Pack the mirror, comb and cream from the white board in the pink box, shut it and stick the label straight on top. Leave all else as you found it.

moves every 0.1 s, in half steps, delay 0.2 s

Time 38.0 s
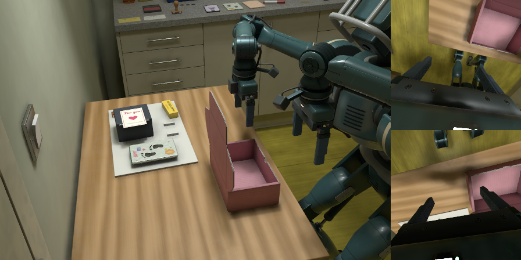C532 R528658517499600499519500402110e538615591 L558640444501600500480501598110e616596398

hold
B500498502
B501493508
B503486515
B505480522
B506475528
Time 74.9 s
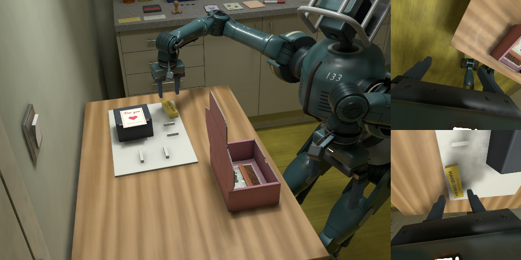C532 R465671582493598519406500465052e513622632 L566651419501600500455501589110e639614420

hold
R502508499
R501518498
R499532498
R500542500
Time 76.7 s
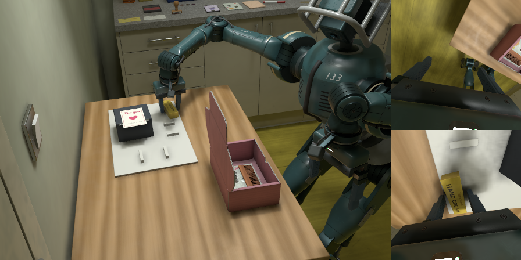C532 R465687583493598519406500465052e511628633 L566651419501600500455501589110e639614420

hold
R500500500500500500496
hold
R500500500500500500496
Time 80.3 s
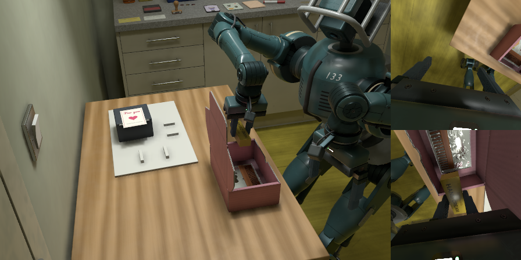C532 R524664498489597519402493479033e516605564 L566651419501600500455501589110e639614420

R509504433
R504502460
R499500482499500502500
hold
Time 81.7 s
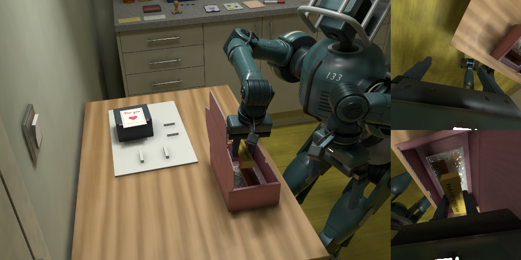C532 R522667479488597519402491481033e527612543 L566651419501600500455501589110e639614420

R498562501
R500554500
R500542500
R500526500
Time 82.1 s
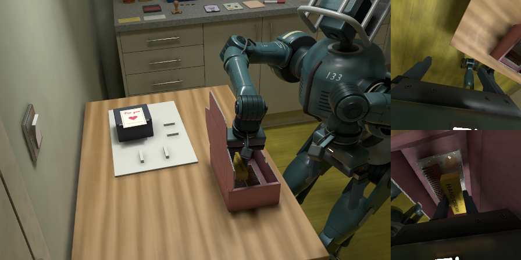C532 R520678479488597519402491481033e524618543 L566651419501600500455501589110e639614420

R500514500500500500510
R500506500500500500508
hold
hold
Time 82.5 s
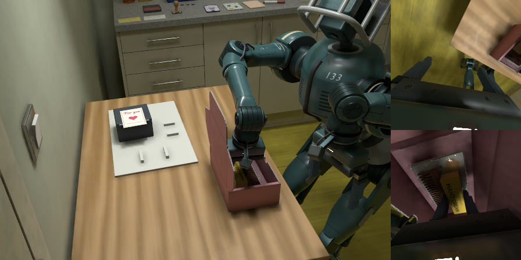C532 R520684479488597519402491481038e523621542 L566651419501600500455501589110e639614420

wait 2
R500494500
R500488500
R502476499
R506462500
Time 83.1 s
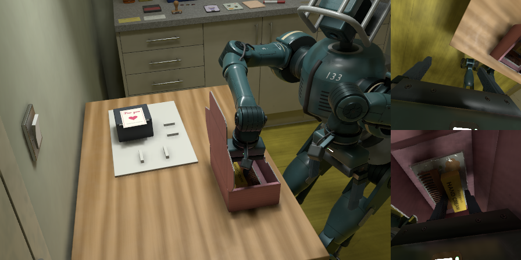C532 R520684479488597519402491481041e523621542 L566651419501600500455501589110e639614420

R516446504
R524434506
R541430514
R556430522
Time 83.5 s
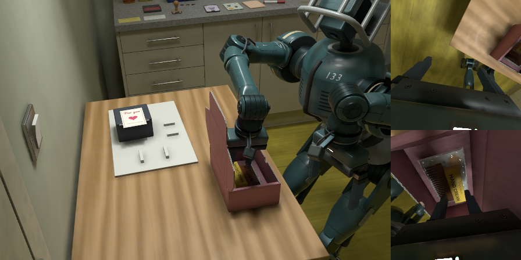C532 R522674479488597519402491481041e524617543 L566651419501600500455501589110e639614420

R566440530
R567454532e510458522
R552470525e509470516
R533482516e505482511
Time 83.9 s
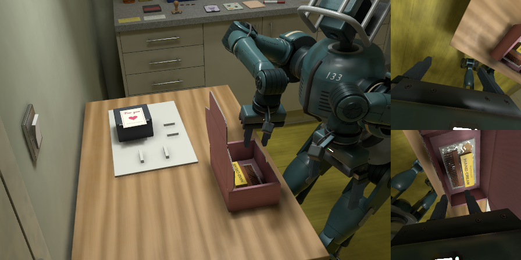C532 R534660485487597519402491481041e526607547 L566651419501600500455501589110e639614420

R517492508
hold
hold
hold
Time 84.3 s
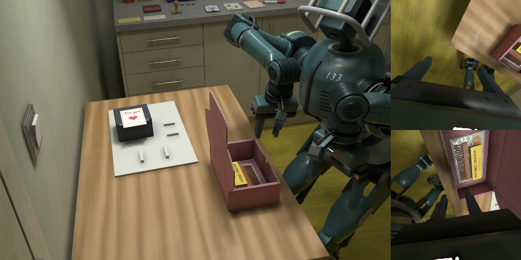C532 R541657488487597519402491481041e528602549 L566651419501600500455501589110e639614420

B498502498
B494507490
B487515480
B481522470
B476528463
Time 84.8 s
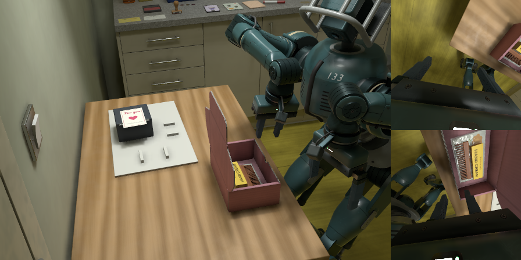C532 R542657488488597519402491483041e529603550 L566651419501600500457501590110e639614419

B473532458
B472533456
B473532457
B475529461
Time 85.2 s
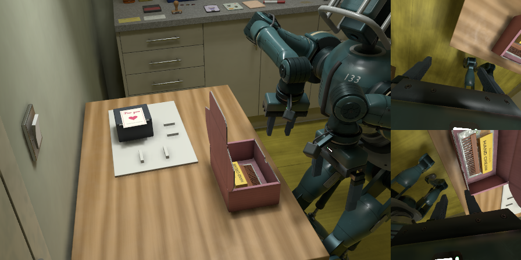C532 R551657490490597521401491494041e543603552 L567651418501600500467501595110e639614411

B479524468
B485518476
B491510486
hold
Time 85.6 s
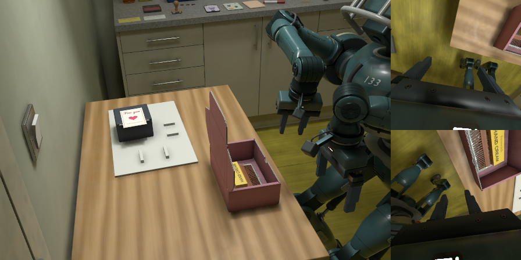C532 R559657491492597522401491505041e560603554 L567651418501600500478500598110e638614403

hold
hold
hold
hold
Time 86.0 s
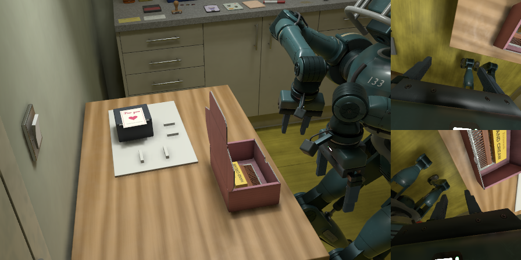C532 R560657491493597522401491507041e563603554 L567651418501600500480501598110e637614401

hold
R491492505496498499496 L491498505502492499460
R478482510489496499500 L480494510503482497460
R458466520482494496500 L462490521505468497460
R441452526476492496496 L445486527507456496460
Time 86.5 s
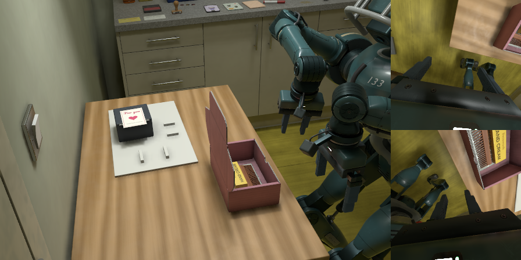C532 R559656491493598521401491506040e563602555 L566650418501600500477500597110e637614401

R426440532468492496500 L432482533509444494460
R417434537463490493500 L423480537511436493460e429462544
R413436538463488493500 L422480540511434493460e430466548
R411446539461488494500 L421478538511434495467e431474550
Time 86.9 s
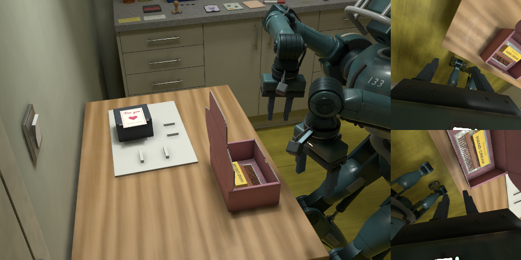C532 R547646497495600502400495502033e558602569 L555647424504600506448497585074e626607406

R410466541461488494500 L419478538511432495500
R406490544461488494500 L419480538511432493500
R402514545464488495500 L419480538511434493500
R402528545464488495500 L419480536511436493500
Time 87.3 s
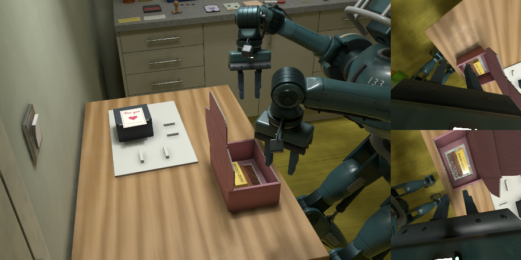C532 R528635505501596473400499494033e553607586 L538643432503599516413495548038e610601418

R413532540465490495500 L426482534509440495500
R427528536470492496500 L437484529507448496500
R447520527481494497500 L455486518506462498500
R467512515487496499500 L472492510504476499500
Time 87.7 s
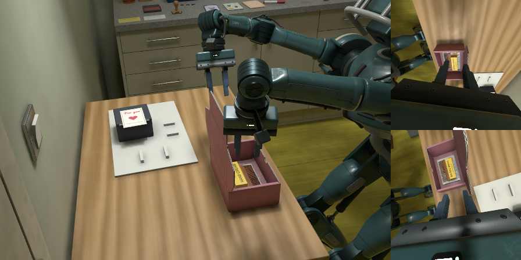C532 R507639515508585448401501485033e549620596 L520639440499597523400498502032e594602431

R487506506 L486496504
R496500501 L496498501500498500500
R500500500
hold
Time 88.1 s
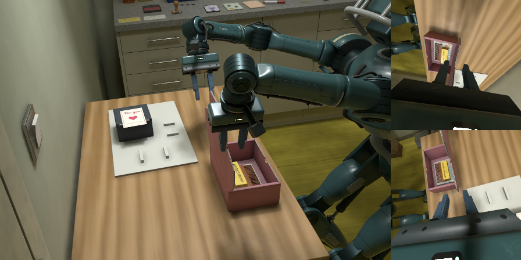C532 R499642519511579439402500482033e548625597 L513637443495597526402500482032e588604438

hold
hold
R501502496 L500506500
R500506492 L499512498500498500500
R500514485500498500500 L499522498
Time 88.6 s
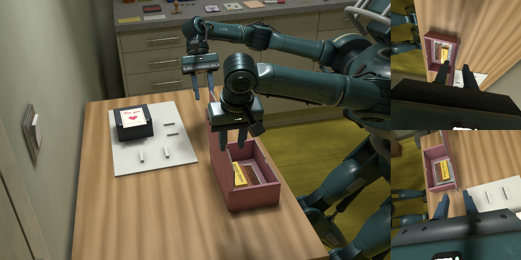C532 R499642519511579439402500482033e548625597 L513637443495597525402500482032e588605438

R501520481 L499528498
R501526475 L500534500
R503530472 L501536504
R503532474 L500534506500498500500
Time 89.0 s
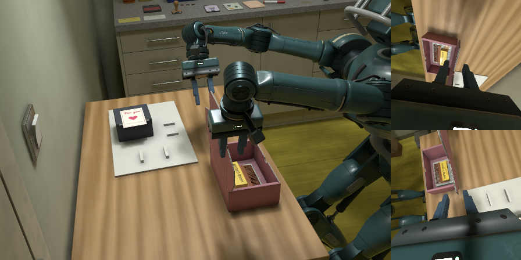C532 R499646516512579440402500481033e547626595 L513642443495597525402500481032e589605435

R506532476 L498530507
R503524481 L498522507
R503516489 L499514504
R501508496
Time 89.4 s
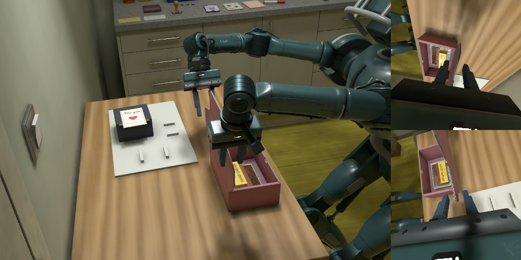C532 R500653510512579440402500481033e546629593 L513649444495597525402500480032e590607432

hold
hold
R500498500500500500467 L500500500500500500468
hold
hold
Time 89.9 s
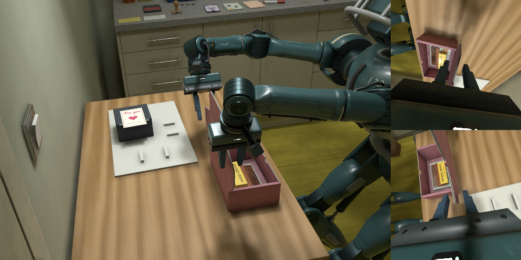C532 R500654509512579440402500481033e546631592 L513650445495597525402500480032e591607431

hold
hold
hold
hold
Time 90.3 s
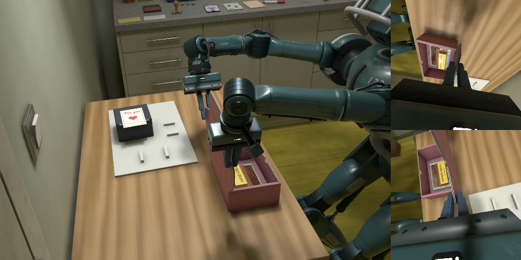C532 R500654509512579440402500481005e546630592 L513650445495597525402500480004e591607431

hold
R502500501500508500500 L502500499500494500500
R506500500500518500500e503490526 L504500501500484500500
R513500501500530500500 L507500502500468500500
R516500500500542500500 L509500504500456500500e528492472
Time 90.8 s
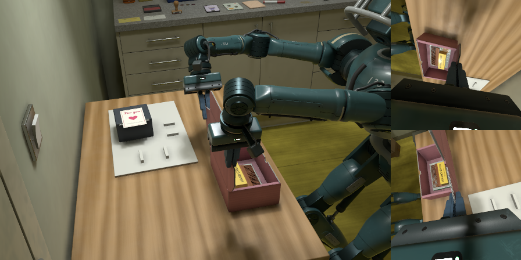C532 R500654509510579439401500483002e546630593 L513650445495597525402500479002e591607431

R518500499500550500500 L510500506500450500500e530496471
R518500497502554499500 L510498506500448500500
R519500495501556502500 L510500508501446502500
R521502494501554504500 L513500509501444504500e532488479
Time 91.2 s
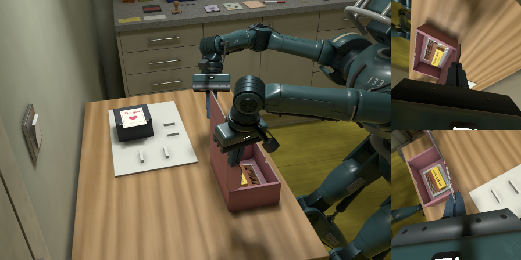C532 R503654509492578439401499513002e549627604 L515650445487597522413500451002e597605426

R523502492499554504500 L513500511501444504500e530490481
R522502490499554504500 L511500511502446506500e527490484
R522502488498554507500 L511502511502446508500e527492484
R519504487496554509500 L513502511503446510500e526490489
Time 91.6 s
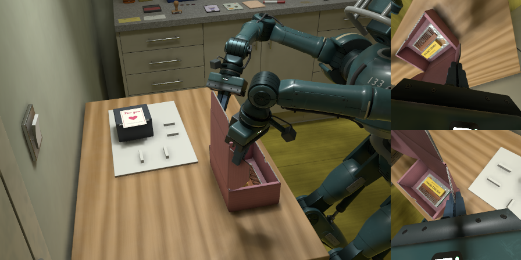C532 R508654508466577446414498551002e552619608 L517650447476596515440497420002e604602422

R519506487495552512500 L514504513504448514500e525494487
R519508487493550512500 L514506513504448515500e524496487
R519508485492550515500 L516506514507450517500e521500486
R517510485490548517500 L516508514508454521500e522500488
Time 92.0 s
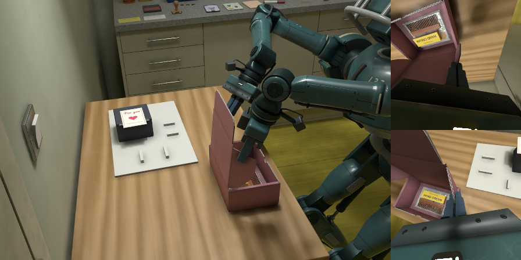C532 R513655505442572462441496581002e554610600 L520651450465593504476495403002e609600419

R517512487489542522500 L518510514507458525500e524500487
R518514491486536525500 L520512511505464528500e522508482
R519518493487526528500 L521516509504474532500e523514477
R515522496490516532500 L522520506501482535500e521524471
